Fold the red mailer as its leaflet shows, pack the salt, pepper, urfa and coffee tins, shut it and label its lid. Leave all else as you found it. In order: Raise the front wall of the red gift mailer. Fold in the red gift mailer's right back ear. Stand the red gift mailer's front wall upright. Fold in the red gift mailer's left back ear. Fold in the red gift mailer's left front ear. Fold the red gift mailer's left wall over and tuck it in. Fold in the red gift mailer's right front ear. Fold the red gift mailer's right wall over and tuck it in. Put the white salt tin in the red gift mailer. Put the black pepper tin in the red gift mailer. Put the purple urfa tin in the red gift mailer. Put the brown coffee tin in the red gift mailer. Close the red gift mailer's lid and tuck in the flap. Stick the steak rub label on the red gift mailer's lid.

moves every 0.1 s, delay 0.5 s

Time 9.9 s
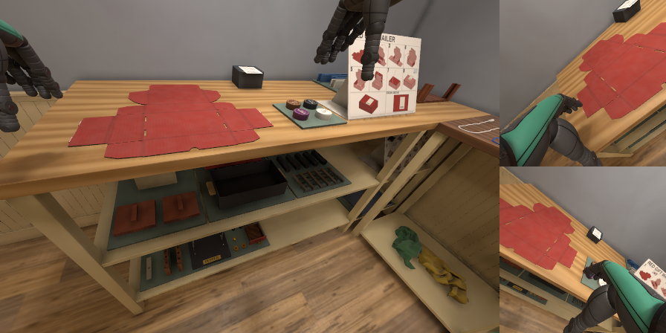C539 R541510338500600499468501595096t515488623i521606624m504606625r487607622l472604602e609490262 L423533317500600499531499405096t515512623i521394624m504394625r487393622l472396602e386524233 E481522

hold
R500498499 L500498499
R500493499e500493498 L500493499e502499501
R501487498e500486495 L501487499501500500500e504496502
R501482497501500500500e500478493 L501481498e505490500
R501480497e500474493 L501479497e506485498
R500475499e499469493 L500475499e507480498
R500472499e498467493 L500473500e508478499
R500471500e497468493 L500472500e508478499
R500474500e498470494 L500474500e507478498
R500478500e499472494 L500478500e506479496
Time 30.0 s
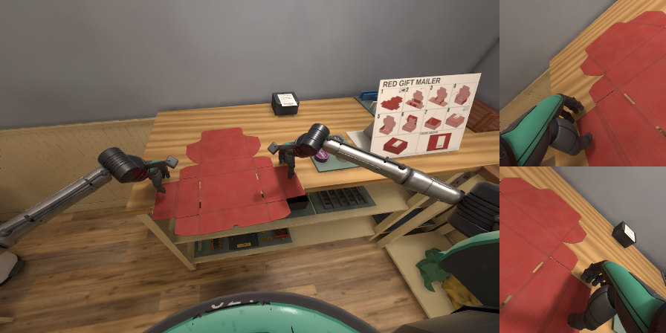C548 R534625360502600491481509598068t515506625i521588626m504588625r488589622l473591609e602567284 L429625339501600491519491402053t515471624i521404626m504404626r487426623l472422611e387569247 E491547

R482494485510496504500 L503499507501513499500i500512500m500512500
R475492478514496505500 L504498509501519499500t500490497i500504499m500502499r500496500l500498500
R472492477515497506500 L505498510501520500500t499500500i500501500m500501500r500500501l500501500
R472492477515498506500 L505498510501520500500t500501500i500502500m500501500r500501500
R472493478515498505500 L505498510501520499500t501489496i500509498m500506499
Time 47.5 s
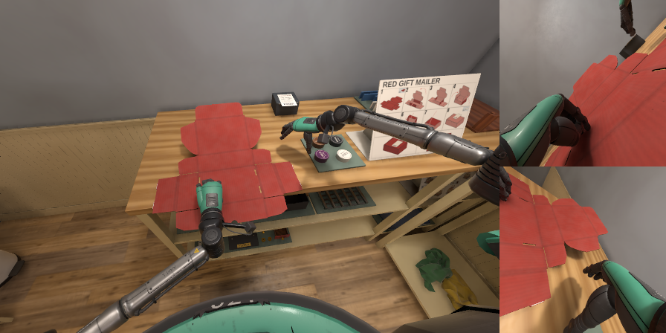C548 R545617384495599517420486558096t515487623i521606624m504606625r487607621l472604603e603550292 L470633340475572565501567426000t512443616i520454623m502452624r487450622l472447609e419599234 E491547

Lt497513504
Li501499501
hold
Lt497512503i501498501
Rt507504502i500503499m500501500 Lt496511503i501497501
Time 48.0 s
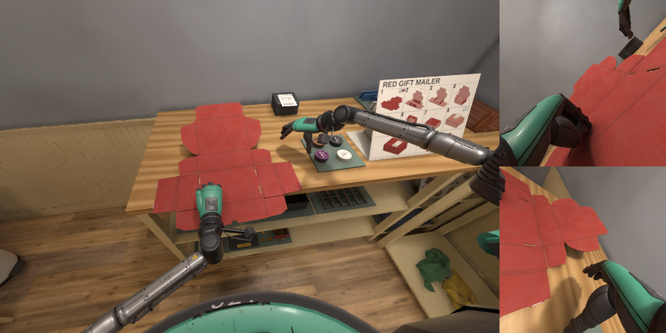C548 R545617384495598517420486558096t515487623i521606624m504606625r487607621l472604603e603550292 L470633337476572565500567426000t515447617i524452625m504452624r487453622l473451609e418599232 E491547

Rt535525501i501512494m500509499r500504499 Lt496511503i502497501
Rt557555488i503527483m500526493r499515495l497504498 Lt496511503
Rt550580468i505532476m500533487r497522490l493512491
Rt512586454i504524481m501529484r496529481l489518484 L500501500
Rt484562464m501520485r497518487l492513488
Rm500512489r498510491l495507492
Rt486510495i500500499m500506494r499506493l498503496
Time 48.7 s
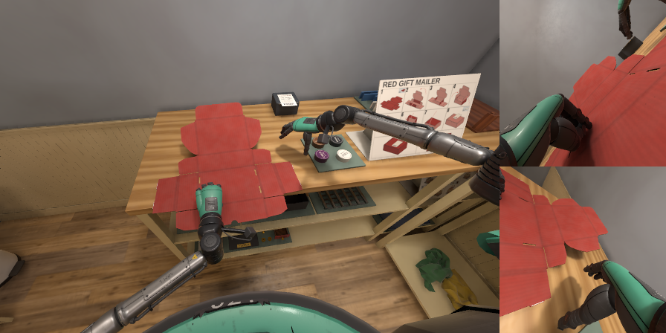C548 R545617384495598517420486558096t539502625i522613621m504613625r487609621l472604603e603550292 L470633338476572565500567426000t515449616i525453625m504454624r487453622l473451609e418599232 E491547

Rt493504498i500500499l499501499
R499502494498503499500i501503496 L497493502499501500500
R498504485494509498500l499504495 L492480504498501499500
R498506477491513497500t499501500l499503496 L479476511495501497500i501495502m499496502r500496500l500498500e478490505
R497506475490514496500 L463484518491502495500i501494502l500496500e469483508
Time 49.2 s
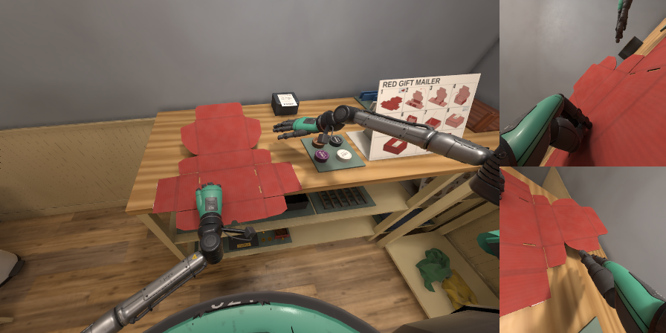C548 R545617384495598517420486558031t561601576i526641600m504652603r483640602l462619590e603550292 L470633338476572565500567426000t515450615i525453625m504454624r487453622l473451609e418599232 E491547

R497506475490513495500 L451492524488503494500e464477510
R496505476491513496500 L449494526487504494500t496510504m500496502e464473511
R497507475490514496500t501500500 L449495526487504493500
R498507475490514496500 L450495525486504493500
R498508476491514496500t499500500 L450495524486504493500i500501500m500497501
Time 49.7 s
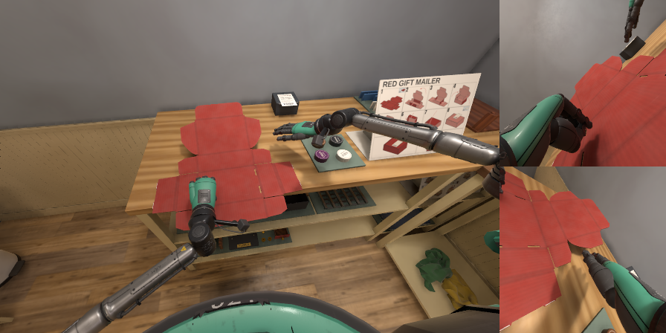C548 R544619377500600508428494569030t556604574i527643597m504653602r482644597l461621588e605548291 L464626340479576561501563422000t514450615i525452625m504454624r487451621l473450609e414597233 E491547

R498511477492513496500t497501500 L451496525487504493500t495507503
R498515482493509497500t496501500 L458502522490503494500
R499518489496505499500t499500500 L472510517493502496500
R500519495 L486518511496501498500
R501516497499500500500 L495519507i499501500
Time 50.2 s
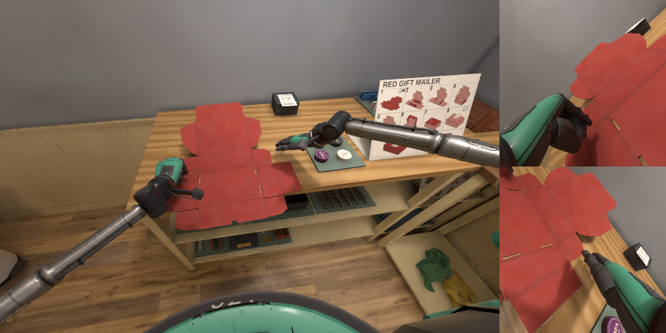C548 R543622364508599490446512583030t557603574i527643597m504653602r482644597l461620588e608546289 L439625352491590543502543410000t515453616i526447627m504454624r487449622l473447609e397584239 E491547

R500512499t501500500 L500517503
R500510500 L501513501
R500506500 L500508500
R500503500
hold
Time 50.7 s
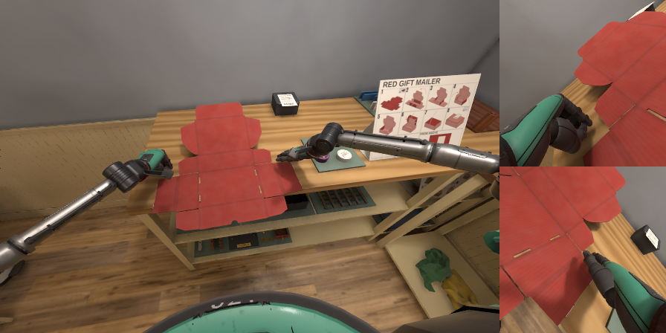C548 R543630357509598482456520588030t555604574i527643597m504653602r482644597l461620588e607548289 L423629361500595531501531405000t515453617i526448626m504454624r487449622l473447609e390574246 E491547

Li500501500
Rm500498502
R500501495 L501502495
R501500488499501500500m500498503 L502502487
R502500483 L503502482i499501500m500498501e492496488
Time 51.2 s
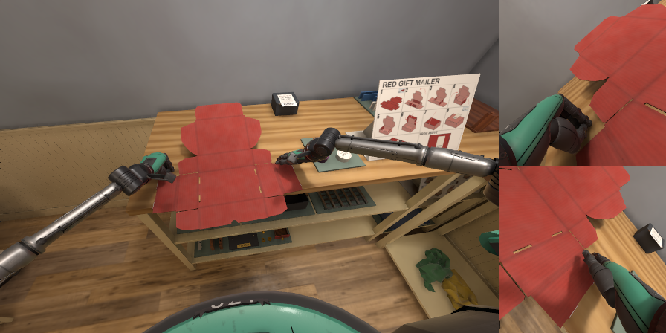C548 R543634357509598482456520588030t556604574i527643597m504655600r482644597l461620588e606550290 L423633362500595532501532405000t515454617i525448626m504453624r487449622l473447609e393576247 E491547

R503500483m500496504 L503502483499501500500t494505503e492495490
R503501485m500498502 L502502486
R502501486499501499500 L502502487
R502501488m501497503 L502502489t498495498i499505498m500503498
R501500489m501496504 L502502490t501480491i497514494m501507496
R501497494m501496505 L501498494t502479491i497515493m501508496r500504500l500504500
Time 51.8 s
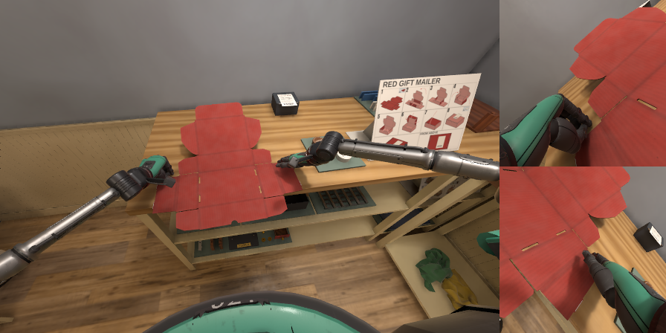C548 R543633352509598482457520588030t555604574i527643597m504655601r482644597l461621588e608549287 L424633357499595532501532405000t515455618i525449626m504452624r487449622l473447609e391576244 E491547

R500491499 L500492499t502486495i496506497m501508497
R499483507m500497504 L502482501t502488496i498503499m501507497r500499500l500500499
R498476513500499500500m500499500 L505472499t505486495i501504498m501508496l500497500
R499479521503495501500m500502498 L516473492500499503500t504486494i499505497
R501489527506490502500m500503497 L530483484500497506500t504485494i498506497m500510495l500498500
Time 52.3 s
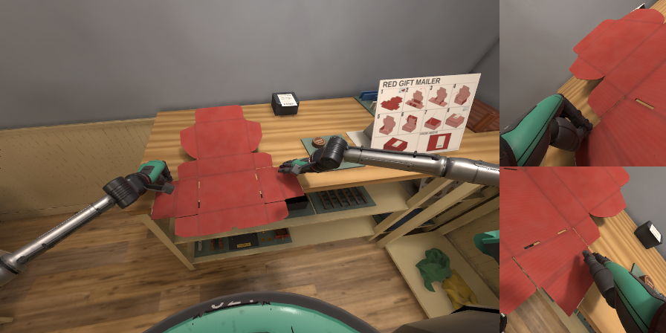C548 R544633346509598482458520588030t555604574i527643597m504654601r482644597l461621588e611549284 L425633352500595531500531405000t513452619i524457623m504449625r487449622l473448609e389575240 E491547

R503498533509487503500 L542493478502496508500t504485493i498506497
R504502535510486503500e493501508 L545496478505495508500t502493497i499502499m501508496e518523501
R504504535510486503500e492501509 L545498477508495508500t501502500i500499501m501505497e522525499
R503503535510486502500 L544498477511495508500t501507502i501496502m501504498e526527497
R503503534510485502500 L542500480514496508500t501506501e528527495
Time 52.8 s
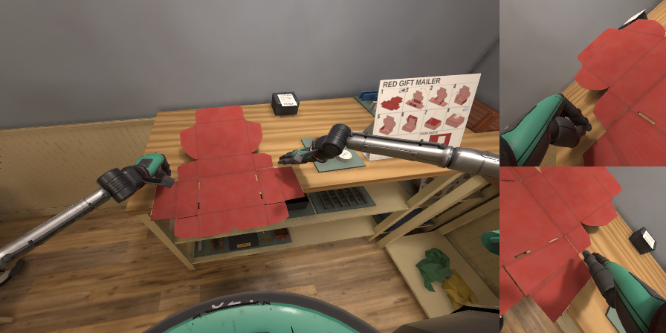C548 R544625352509598484454518587029t555604574i527643597m505653603r482644597l461621588e612547284 L429623350497595531500531405000t513450620i522456623m504446627r487449622l472448609e387572240 E491547

R504504534511485503500 L540504486516498506500t501505501
R504504534511485503500 L537508493517499504500
R504505534510485503500 L534511499516500503500t500504501i501497501
R503503526508489502500 L527514502513501502500
R501502513 L518518502509502501500t500504501
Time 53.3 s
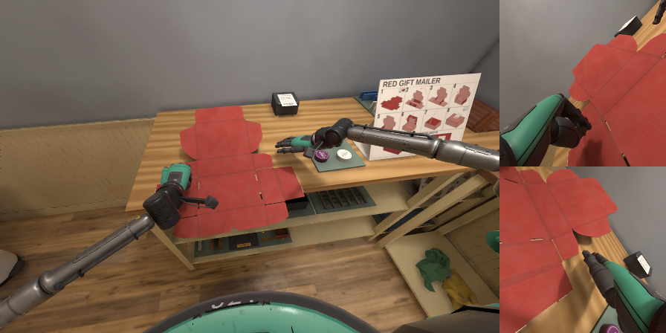C548 R545626371506600503433502574030t555604574i527643597m505654602r482644597l461621588e607547289 L451621339481589542503543410000t512452620i522453625m503447626r487449622l473447609e396583239 E491547

L509519501505501500500i502496501
L503518499
L500515500
L500512500
L500508500t499504501
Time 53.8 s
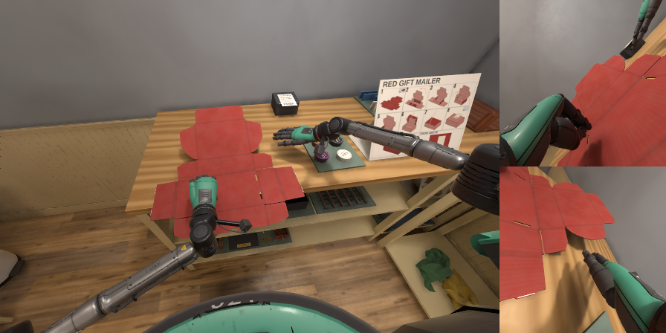C548 R547628387499598519419488557030t555604574i527643597m505654602r482644597l461621588e599554293 L468625338476574563500565424000t512453620i523454624m503448626r487449622l473447609e410594237 E491547

Li502497501r500504500l500504500
hold
hold
hold
hold
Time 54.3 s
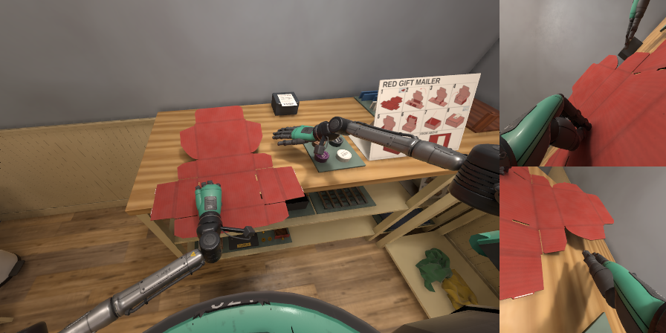C548 R547628387499598520418488557030t555604574i527643597m505654602r482644597l461621588e599555294 L469633338476572565500567426000t512454620i523455624m503448626r487449622l473447609e414596237 E491547

hold
R501500501
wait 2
R499502503500499500500 L500505500
R493511511502497498500 L500509500
R486522519504495496500 L500514501e501500503
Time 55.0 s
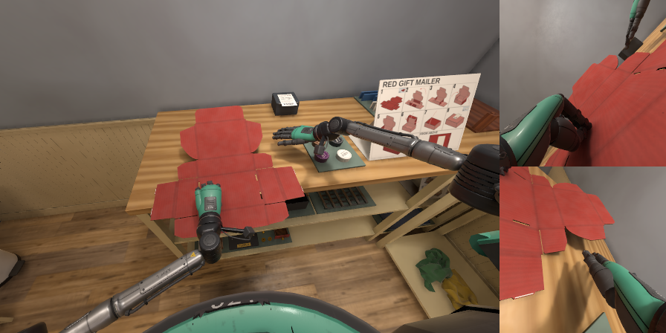C548 R547628387499598520418488557030t555604574i527643597m505654602r482644597l461621588e599555294 L469633338476572565500567426000t512455620i524454624m503449626r487453622l472451609e414596237 E491547

R479527523505494496500 L500514501
R475525521505494498500 L500514501t500500501i500501500m500503499
R468519513504494501500 Lt501500501i499502500
R463512505504495504500 Li498502499
R461509501504495505500 Lt502500501i498503499
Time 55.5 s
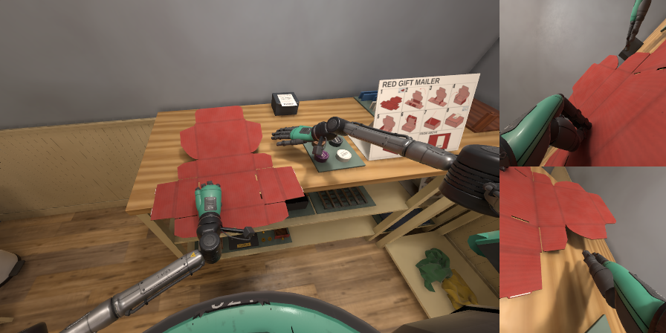C548 R545631390500598521417488554030t555604574i527643597m505654602r482644597l461621588e597556296 L469633338476571566500568427000t512455620i524454624m503449626r487453622l472451609e414596238 E491547

R461508500504495506500 Li498503499m501504498
R459508500504495506500 Lt503500502
R460506500503495506500
R464499498501491505500 Li499505498
R470491495500488504500 Lt503501501
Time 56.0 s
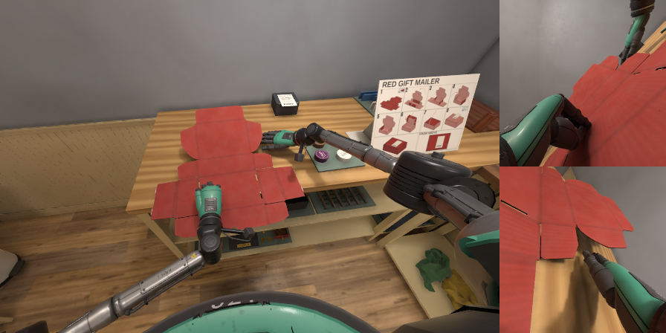C548 R530640396497596529412484545030t555604574i527643597m505654602r482644597l461621588e579565302 L470633338477571567500568427000t512453620i523452625m503448627r487453622l472451609e414596238 E491547

R481483492497485502500e492489508
R490478489494483500500e496484510
R497478487492482499500e496482511
R499483484491482498500
R501486482490483497500
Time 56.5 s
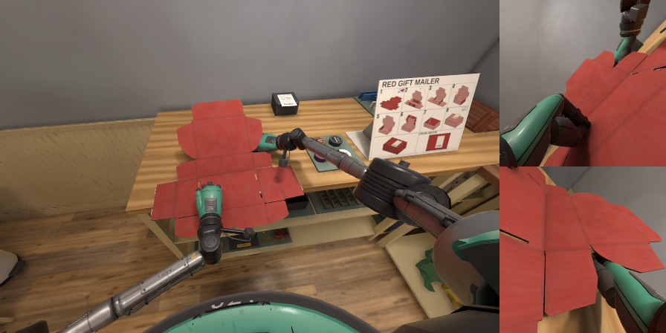C548 R510641395483593532409473532030t555604574i527643597m505654602r482644597l461621588e567571302 L470633338476571566500568427000t512452621i523450626m503447627r487453622l472451609e414596238 E491547

R502487479490484495500
R504490477490485492500
R505492476492487490500
R506493477495490488500t503499500
R506496477498494486500
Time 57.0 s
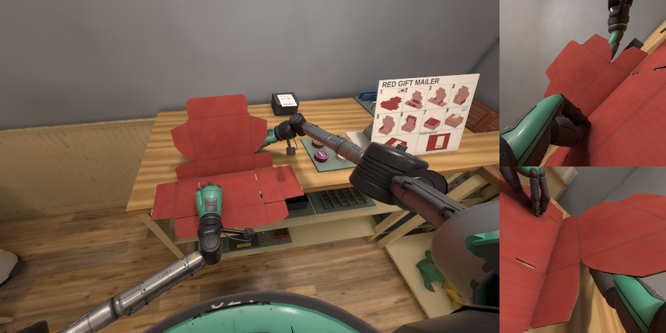C548 R506631387476596516403475507030t555604574i527643597m505654602r482644597l461621588e564564306 L470633338476571567500569427000t512452621i523450626m503447627r487453622l472451609e414596238 E491547

R506499480500497487500t506498499
R504502482501498490500t506498499
R503504485500499492500t507498499
R502504489500499494500t505498500
R502503494t505498500
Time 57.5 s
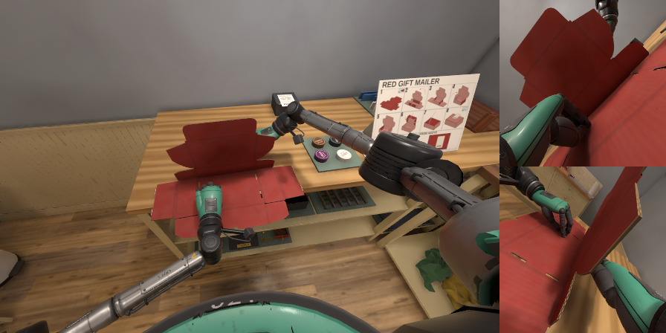C548 R509626373491600500401491487029t551605575i527643597m505654602r482644597l461621588e567559308 L470633338477571567500569427000t512452621i523450626m503447627r487453622l472451609e414596238 E491547

R501502499t505498500
Rt504499500
Rt504499500
Rt504498500
hold
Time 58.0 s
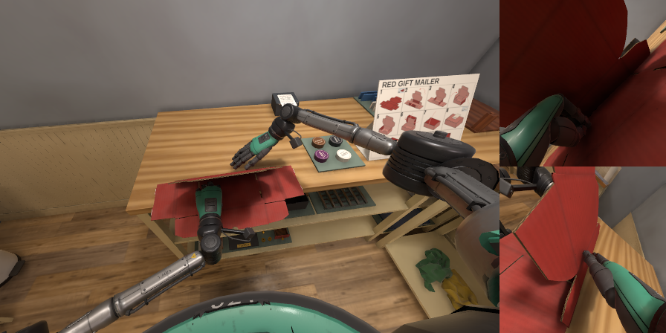C548 R511627365507600501401507485029t554604574i527643597m505654602r482644597l461621588e577557306 L470633338476571567500569427000t512452621i523450626m503447627r487453622l472451609e414596238 E491547

R500501503
R499498511500500503500
R498494521500502506500
R500495527499506509500t503499501l500499500
R503499527499511511500
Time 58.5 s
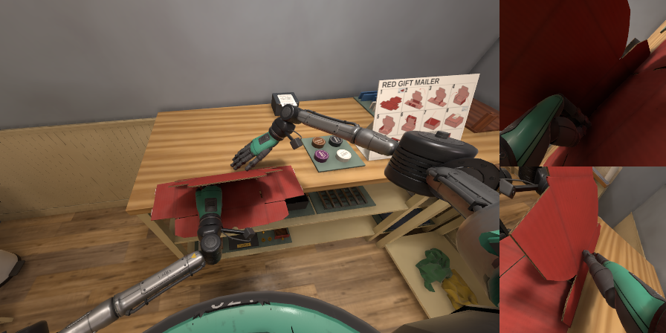C548 R511627365507600501401507485030t556604574i527643597m505654602r482644597l460621588e578557306 L470633338476571567500569427000t512452621i523450626m503447627r487453622l472451609e414596238 E491547

R513503525500514511500t502499501e503504498
R524504524501516509500t500500501l499504495
R534503523501517507500t498501500
R539502520500518506500
R545498514500519504500
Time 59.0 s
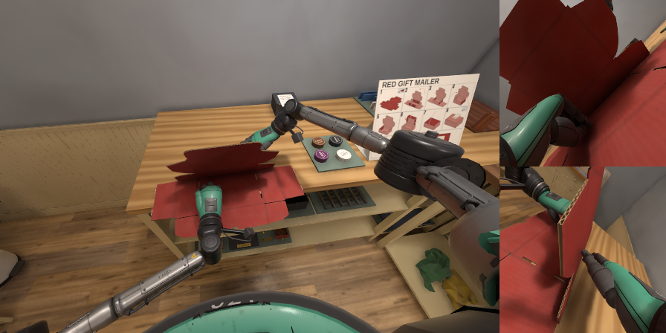C548 R511624372497600500400497491031t559603574i527643597m505654602r482644597l461620589e574558307 L470633338477571567500569427000t512452621i523450626m503447627r487453622l472451609e414596238 E491547

R550493509501519502500
R553490506501519500500t499500500e545489479
R549490504500517500500t498501500
R531493504500511500500
R512499503
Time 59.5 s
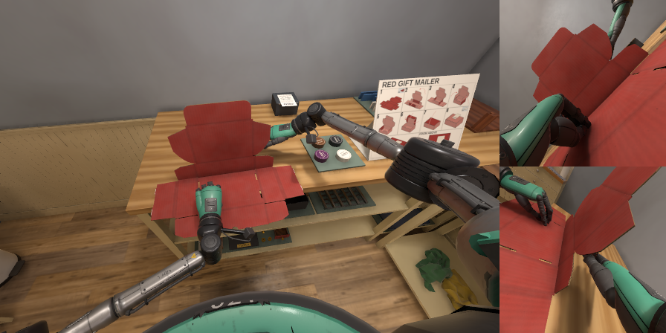C548 R525625382484599503404483520030t557603574i527643597m505654602r482644597l461620588e579560304 L470633338476571567500569427000t512452621i523450626m503447627r487453622l472451609e414596238 E491547

Rt501500500
hold
hold
Rt499500500
R499502503499500500500
